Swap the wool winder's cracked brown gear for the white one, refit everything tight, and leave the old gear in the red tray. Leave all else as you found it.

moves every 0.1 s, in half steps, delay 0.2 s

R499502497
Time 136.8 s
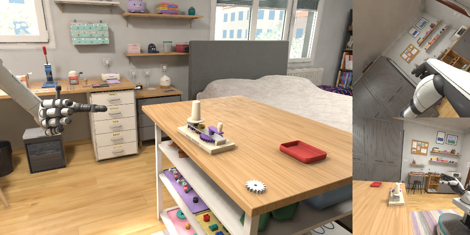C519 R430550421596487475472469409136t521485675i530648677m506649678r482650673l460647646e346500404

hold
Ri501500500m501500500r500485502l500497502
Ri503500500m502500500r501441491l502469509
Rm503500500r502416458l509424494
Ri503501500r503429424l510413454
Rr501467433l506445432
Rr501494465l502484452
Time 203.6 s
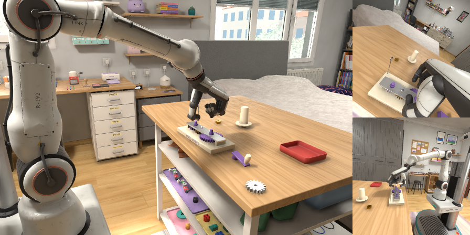C519 R526577471493599515589500546027t523533654i523600656m509562606r486557594l470555585e423491384

R500546500
R501538498
R498526499
R498520499
R498516499
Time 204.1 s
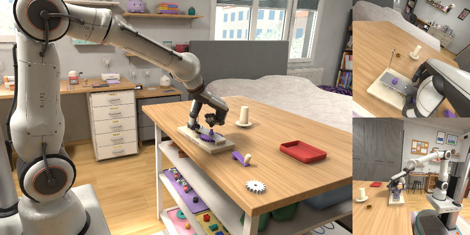C519 R526588472492599515589501545027t523533654i523600656m509562606r486557594l470555585e425492386

R499508497
hold
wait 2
Rt501507500i501495500
hold
hold
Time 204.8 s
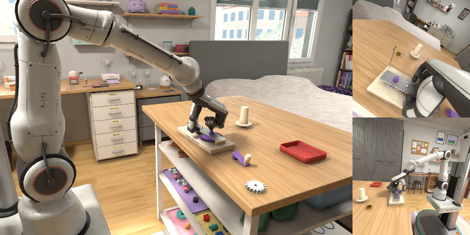C519 R526589472492599515589501545027t523533654i523600656m509562606r486557594l470555585e426492387

Rt500500501i500495500
Rt500497500
Ri500499500
Rt500503499i500498499m500500499r500500499l500500499
Rt500503499m500500497r500501497l500501497
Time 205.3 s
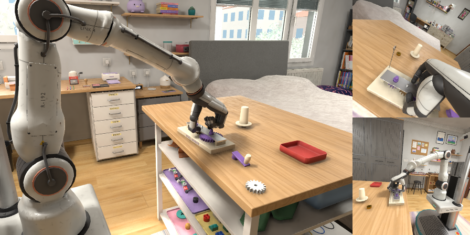C519 R526589472492599515589501545020t524536654i524594656m509561605r486557594l470555585e426492387

Rt501505499i501496499m500500496r500500496
Rt501505499i501495499m500500496r500500496l501501496
Rm500500496r500501496l501501497
Rt500506498i500495498m500500496l500501497
R498498499t500507498i500494498r500501497
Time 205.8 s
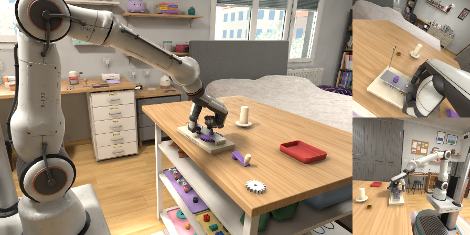C519 R526589472492599515589501545018t524538655i525593656m509561600r486558588l470557580e426492387

R498490499t501508498i501493498m500501497l500500498
R500478500i501492497r500501498
R501470498t501509497m500501497r500501498l501500498
R499468497t501510496i502491496r499501498
R499470497
